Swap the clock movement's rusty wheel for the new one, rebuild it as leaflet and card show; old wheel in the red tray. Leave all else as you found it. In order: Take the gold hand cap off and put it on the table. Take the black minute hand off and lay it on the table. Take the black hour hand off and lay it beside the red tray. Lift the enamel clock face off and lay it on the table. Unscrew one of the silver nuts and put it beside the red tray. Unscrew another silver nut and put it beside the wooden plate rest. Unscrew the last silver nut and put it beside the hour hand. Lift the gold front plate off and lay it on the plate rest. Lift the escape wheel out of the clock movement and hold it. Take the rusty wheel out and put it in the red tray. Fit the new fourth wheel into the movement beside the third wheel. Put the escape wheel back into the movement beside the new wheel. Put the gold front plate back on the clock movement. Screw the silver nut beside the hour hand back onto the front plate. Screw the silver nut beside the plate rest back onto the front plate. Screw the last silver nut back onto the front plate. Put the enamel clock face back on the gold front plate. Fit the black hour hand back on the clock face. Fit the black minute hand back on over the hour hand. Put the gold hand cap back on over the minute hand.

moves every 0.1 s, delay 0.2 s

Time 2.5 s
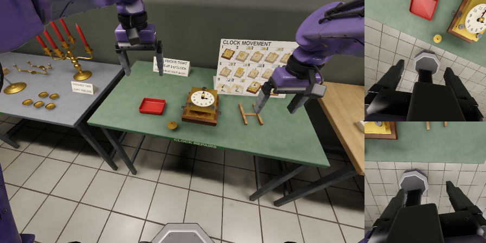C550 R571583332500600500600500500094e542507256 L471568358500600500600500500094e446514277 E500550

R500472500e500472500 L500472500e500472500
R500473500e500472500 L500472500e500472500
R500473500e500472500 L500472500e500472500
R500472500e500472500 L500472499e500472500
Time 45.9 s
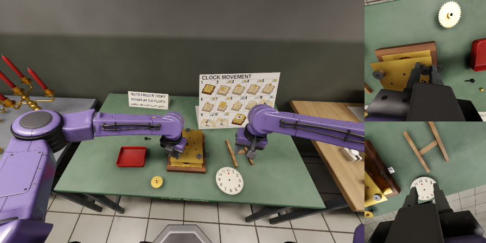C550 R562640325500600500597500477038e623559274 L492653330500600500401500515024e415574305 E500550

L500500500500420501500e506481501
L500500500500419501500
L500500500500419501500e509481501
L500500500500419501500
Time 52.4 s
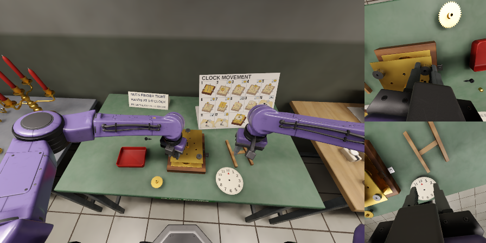C550 R562640325500600500597500477038e623560274 L492653329500600500401500515024e415575305 E500550

L500499500500419500500
L500499500500420500500e507482501
L500499500500420500500
L500499500500420500500e508480500
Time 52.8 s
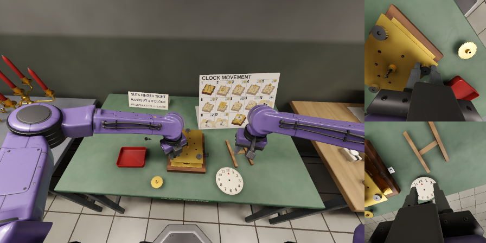C550 R562640325500600500597500477038e623560274 L492653329500600500427500432024e417569306 E500550

L500499500500420500500
L500499500500419500500e510479499
L500499500500419500500
L500499500500420500500e513477498
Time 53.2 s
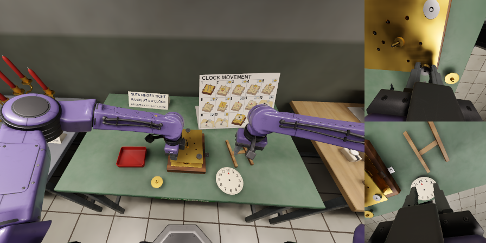C550 R562640325500600500597500477038e623559274 L492653329500600500507500400024e420562306 E500550

L500499500500420500500e514478498
L500499500500420500500
L500499500499420500500e517476496
L500498500499420500500e519475495
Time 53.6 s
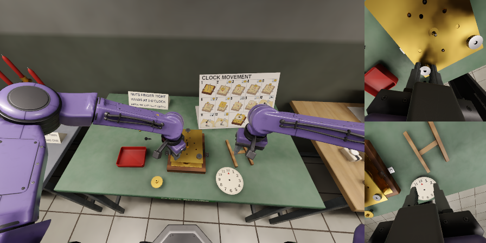C550 R562640325500600500597500477038e623559274 L492653329500600500582500443024e425554305 E500550

L500498500500420500500
L499497500500419500500e523473492
L499497500500433500500
L499498500500457500500
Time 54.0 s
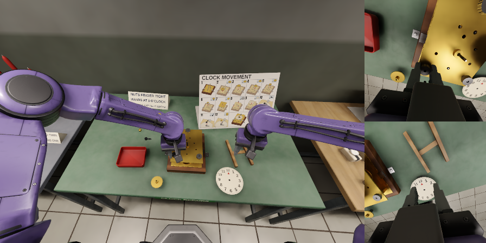C550 R562640325500600500597500477038e623559274 L492653329500600500596500529024e432546303 E500550

hold
L500500500500493500500
hold
hold
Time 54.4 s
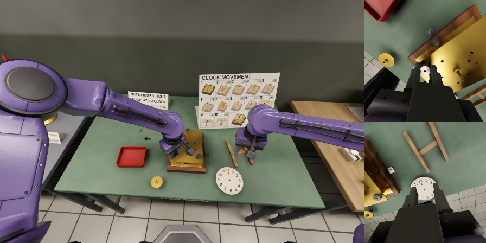C550 R562640325500600500597500477038e623559274 L492652329500600500578500562024e435542302 E500550

hold
R493501500500502500500 L500491500500501500500
R485502501500505500500 L498484499500502500500e492493496
R469503502500509500500e481493524 L492479497500506500500e484490493
R455504503500514500500e471490534 L483481492500512500500e476491492
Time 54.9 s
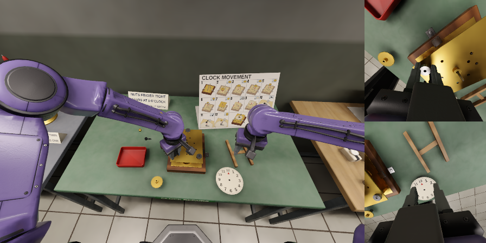C550 R561640325500600500597500476038e622559275 L492651329500600500578500562024e434541301 E500550

R443506503500518500500e461489541 L467491486500519500500e465493490
R436507503500521500500e453488544 L453503479500524500500e455498489
R433507503500522500500e448489542 L443516474499528500500e449504488
R434507503500521501500e446492538 L439525471499529500500e448511488
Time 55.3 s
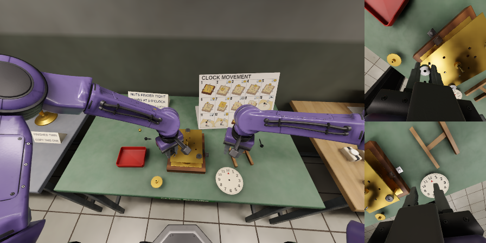C550 R547642326500600500592500461038e611555287 L486646327500600501586499550024e424538298 E500550

R440508503500520501500e449495532 L439530470499530501500e449515486
R450510502500518501500e455499525 L442532471500530501500e453518486
R465518502501514501500e466505519 L453535476500527501500e463520490
R479524501501510501500e476510514 L465537482500522500500
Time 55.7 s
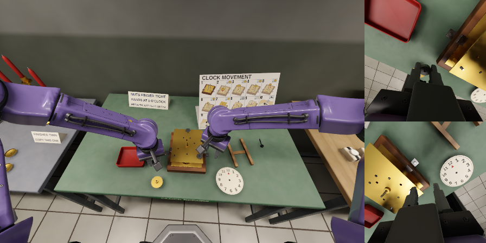C550 R527644327501600499581499441038e595553299 L467654318501600500598499520024e408542294 E500550

R490525500e487512509 L480539489500515500500
R497521500500503501500 L490538495
L497531498
L500522499
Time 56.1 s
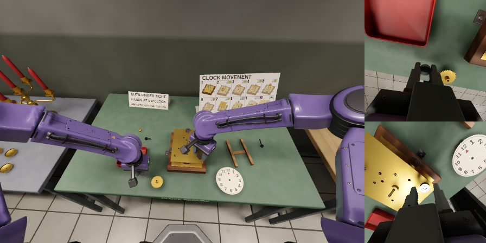C550 R520651328500600500574500432038e589556303 L456666312500600500600500496024e402550294 E500550

R500502500 L500513499500501500500
L500506499
hold
hold
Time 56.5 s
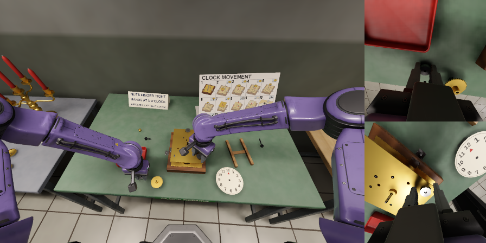C550 R519654328500600500573500432038e588557303 L455673312500600500600500494024e403554296 E500550

R500500500500500500462 L500500501500500500514
hold
hold
L500500500
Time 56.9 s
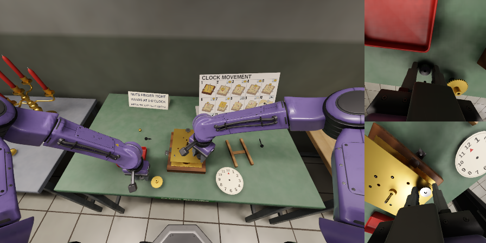C550 R519654328500600500573500432024e588557303 L455673312500600500600500494038e403554296 E500550

R500499500500496500500 L500499500
R500499500500475500500e504507500 L500493500
R500499500500451500500 L500484500500501500500
R500499500500432500500e510518500 L500472500500507500500
R500499500501424500500 L500463502500517500500e486481483
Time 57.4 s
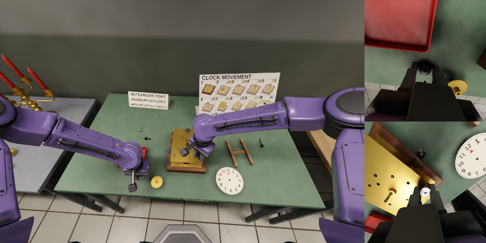C550 R520654328500600500582500442024e589558303 L455672312500600500600500494038e403552296 E500550

R500499500501421500500 L499463509500535500500e484487483
R500499500500420500500 L499468517500552500500e483496486
R500499500500420500500 L497475525500564500500e485505491
R500499500500420500500 L497479531500570500500e488510495
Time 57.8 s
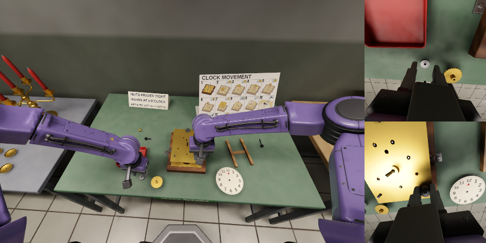C550 R520654328500600500598500521024e592565303 L455661314500600500596500471038e398548290 E500550

R499499500500420500500 L497482533500571500500e491513498
R499499500500420500500 L497483534500572500500e492514499
R499499500500419500500 L496483535500572500500e494515501
R499499500500419500500 L496483535501572500500e495515502
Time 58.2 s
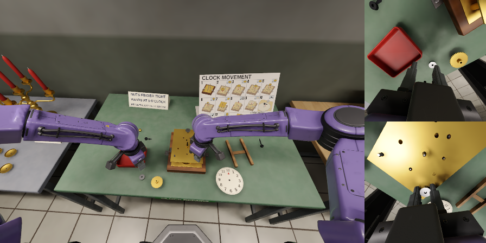C550 R520654328500600500544500590024e594571302 L454655323500600500549500413038e394551289 E500550

R499499500500419500500 L496483535501572500500e497514503
R499499500500420500500 L496483535501572500500e500515505
R499499500500420500500 L496483535500572500500
R499499500499420500500e503513498 L496483535500572500500
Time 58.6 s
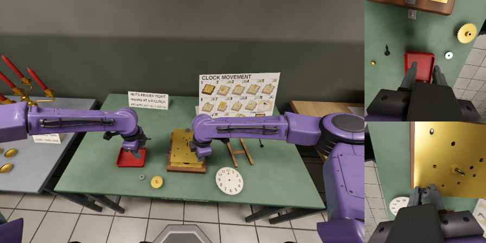C550 R520654328500600500457500590024e596576301 L453649335500600500472500404038e393556290 E500550

R500499500499420500500 L497483534500571499500
R500499500500420500500e503515497 L497484533501567499500
R500499500500419500500 L497487528501555500500
R500499500500419500500e504516496 L497490521501540500500
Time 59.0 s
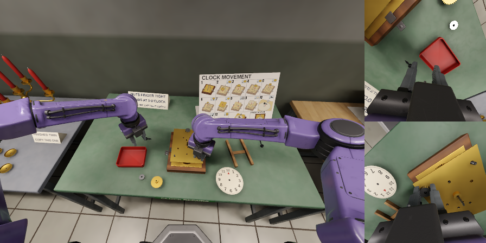C550 R520653328500600500403500524024e597580301 L452643346500600499412500453038e395559292 E500550

R500499500500419501500 L498494512501523500500
R500499500500424501500e503515496 L500497505500511500500
R500499500500445501500
R500499500500469500500
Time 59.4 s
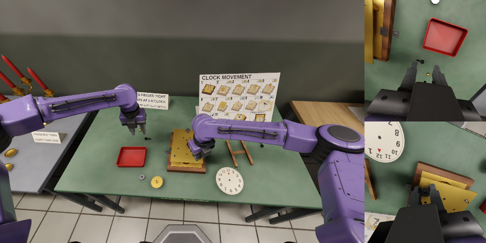C550 R520654328500600500421500439023e597584300 L451640353500600500400500495038e396561294 E500550

L500499500
R500499500500496500500
hold
L500500500
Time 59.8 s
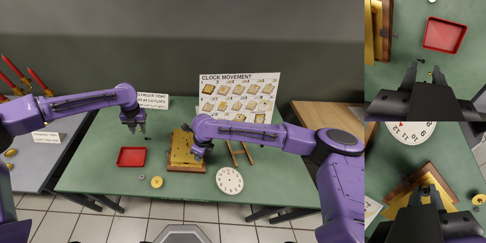C550 R520653328500600500449500414023e598586299 L451640353500600500400500497038e396561294 E500550

hold
R500499500500500500510
hold
hold
hold
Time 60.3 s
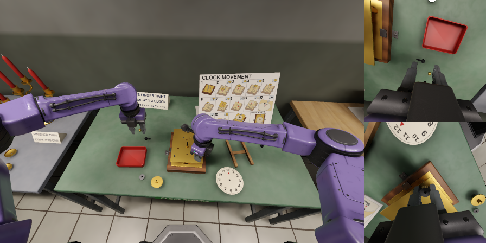C550 R520653328500600500449500414033e598586299 L451640353500600500400500497038e396561294 E500550

R500500500500513500500
R500500500500537500500e500495501
R500500500500560500500
R500500499500573500500e499490502
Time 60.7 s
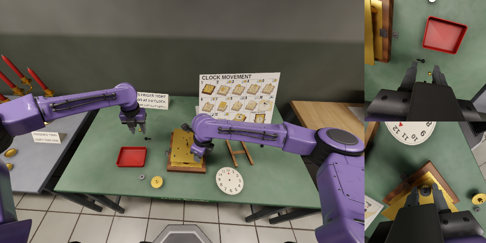C550 R520653328500600500439500421033e597585300 L451640353500600500400500497038e396561294 E500550

R500500499500578500500
R500500499500580500500e499488502
R500500500500580500500
R500500500500580500500e497485503
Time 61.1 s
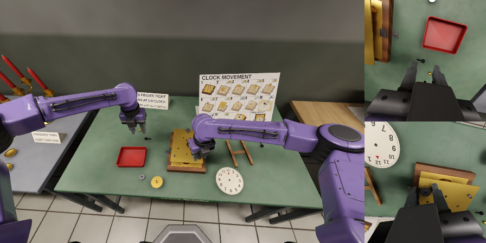C550 R520653328500600500400500492033e597581300 L451640353500600500400500497038e396561294 E500550

R500500500500580500500e496486503
R500500500500581500500
R500499500500581500500e497486502
R500499500500581500500
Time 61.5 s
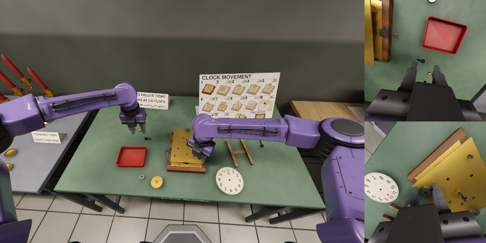C550 R520653328500600500432500573033e596576301 L451640353500600500400500497038e396561294 E500550

R500500500499580500500e496486502
R500500500500580500500
R500500500500580500500e494484502
R500500500500580500500e496485501
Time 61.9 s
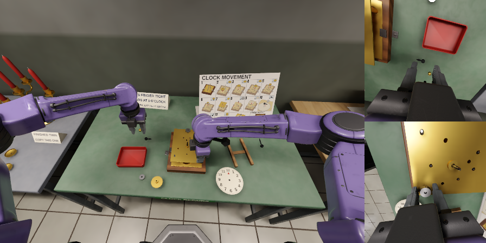C550 R519654328500600500515500599033e595572302 L451640353500600500400500497038e396561294 E500550

R501500499500580500500
R501499500500580500500e494483501
R500499500500581500500
R500500500500581500500e491482501
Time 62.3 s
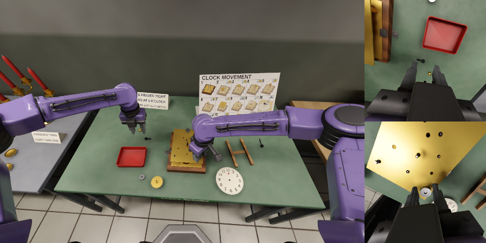C550 R520654328500600500586500551033e593566303 L451640353500600500400500497038e396561294 E500550

R500500500500581500500
R500500499500580500500e491482500
R500499500500567500500
R500499500500543500500
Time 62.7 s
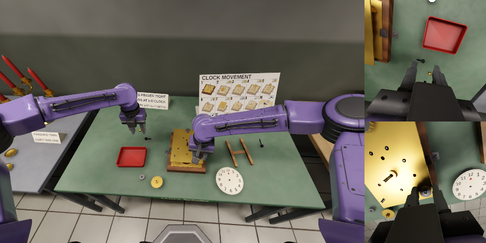C550 R520654328500600500593500464033e589559303 L451640353500600500400500497038e396561294 E500550

hold
R500500500
hold
hold
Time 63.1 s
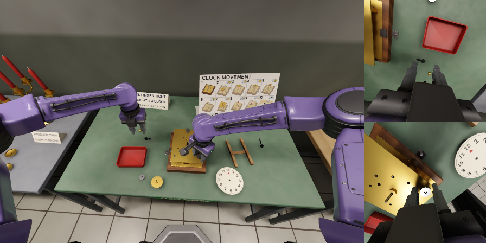C550 R520653328500600500573500432033e588557303 L451640353500600500400500497038e396561294 E500550

R500500500500500500467
hold
hold
hold
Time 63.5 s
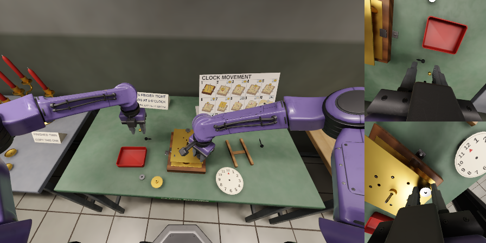C550 R520654328500600500573500432024e588557303 L451640353500600500400500497038e396561294 E500550

R500500500500496501500
R500500500500475501500e505509500
R500500500500451501500
R500500500500432500500e510519500
R500500500500424500500
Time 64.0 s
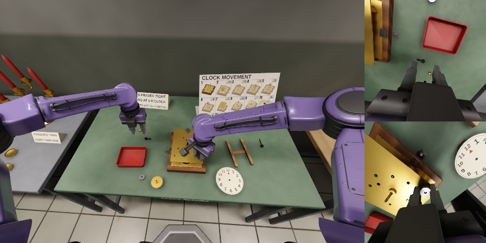C550 R520654328500600500581500442024e589558303 L451640353500600500400500497038e396561294 E500550

R500500500500421501500e511522499
R500500500500420501500
R500500500500420501500e511522498
R500500500500420501500
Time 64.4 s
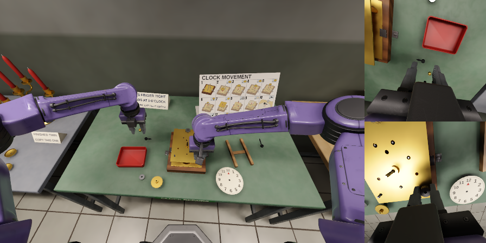C550 R520653328500600500598500521024e592564303 L451640353500600500400500497038e396561294 E500550

R500500500500420501500e508520498
R500500500500419500500 Le499504500
R500500500500419500500
R500500500500419500500e505516499
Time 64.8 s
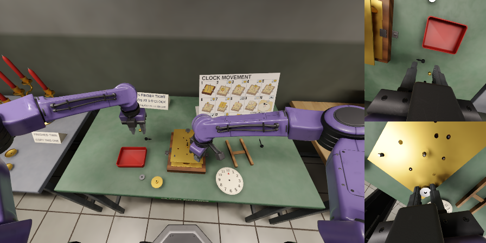C550 R520654328500600500545500590024e594571302 L451641353500600500400500497038e396562294 E500550

R500500500500420500500e504516498 Le499503500
R500500500500420500500
R500500500500420500500e502517498
R500500500500420500500
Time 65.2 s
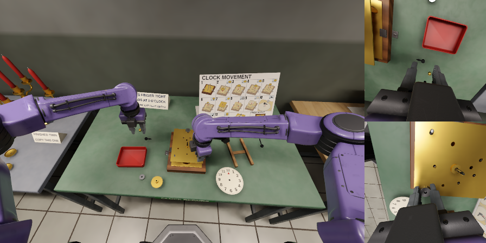C550 R520653328500600500458500591024e596575301 L451640353500600500400500497038e396562294 E500550

R500500500500419500500e503518497
R500500500500419500500
R500500500500419500500e503514497
R500500500500420500500e500514498
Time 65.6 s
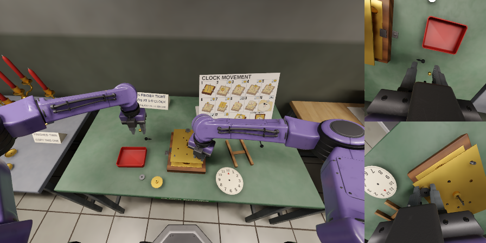C550 R520654328500600500403500523024e597581301 L451640353500600500400500497038e396563294 E500550

R500500500500420500500
R500500500500424500500e501514497
R500500500500444500500
hold
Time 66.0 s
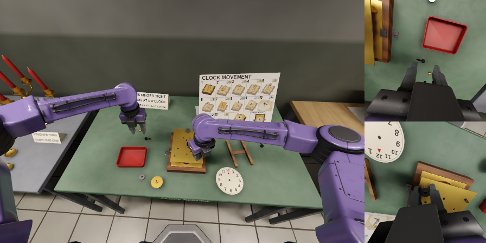C550 R520653328500600500421500439024e598584300 L451640353500600500400500497038e396563294 E500550

hold
hold
R500500500500499500500
hold
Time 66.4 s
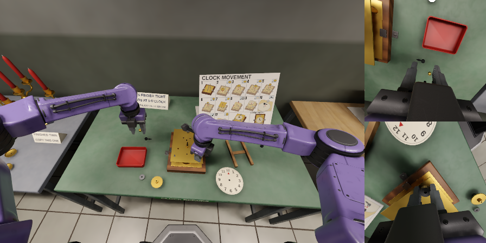C550 R520654328500600500449500414024e598586299 L451640353500600500400500497038e396563294 E500550

hold
R500500500500500500510
hold
hold
hold
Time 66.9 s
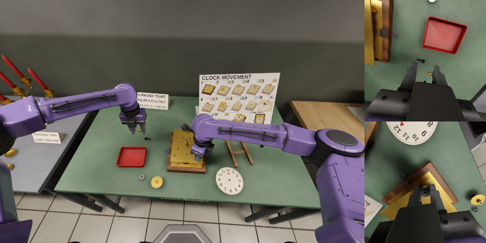C550 R520654328500600500449500414034e598586299 L451640353500600500400500497038e396563294 E500550

R500500500500513500500
R500500500500537500500e498495502
R500499500500560500500
R500499500500573500500e498488503
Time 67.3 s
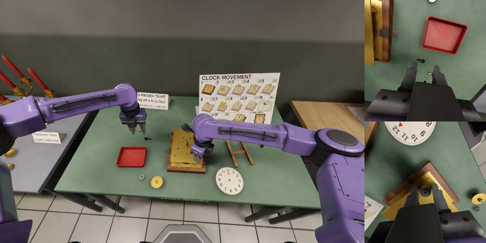C550 R520654328500600500439500421034e598586300 L451640353500600500400500497038e396563294 E500550

R500499500500578500500
R500500499500580500500e497487503
R500500500500580500500
R500500499499580500500e496487503
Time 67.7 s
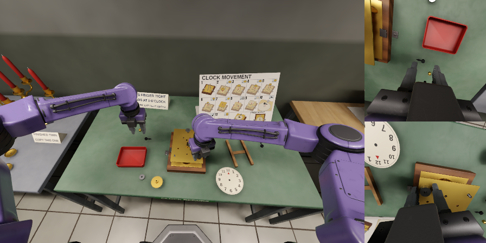C550 R520653328500600500400500493034e597581300 L451640353500600500400500497038e396563294 E500550

R500500500499580500500e496486503
R500500500499581500500e497488502
R500499500500581500500
R500499500500580499500e496486502
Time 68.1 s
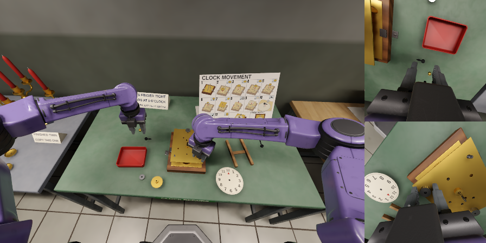C550 R520653328500600500432500573034e596577301 L451640353500600500400500497038e396563294 E500550

R500500500500580499500 Le501498500
R500500500500580500500
R500500500500580500500e494482502
R500500500500580500500e496483501
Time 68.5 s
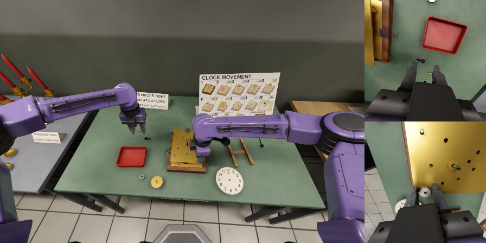C550 R519653328500600500515500599034e595571302 L451640353500600500400500497038e396562294 E500550

R500500500500581500500
R500499500500581500500e494483501
R500499500500580500500
R500500500500580500500e494482500
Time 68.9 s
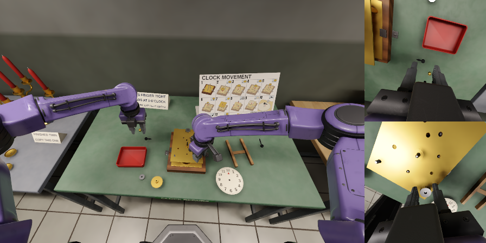C550 R519653328500600500587500550034e592566303 L451640353500600500400500497038e396562294 E500550

R501500500500580500500
R500500499500581500500e491482500
R500499500500567500500
R500500499500543500500
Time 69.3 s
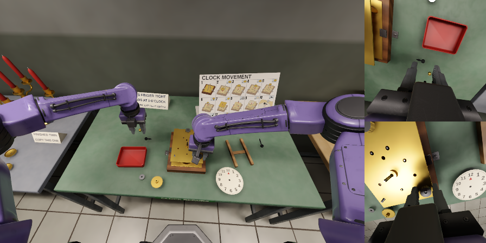C550 R520653328500600500593500464034e589559303 L451640353500600500400500497038e396562294 E500550

hold
R501500500
hold
hold
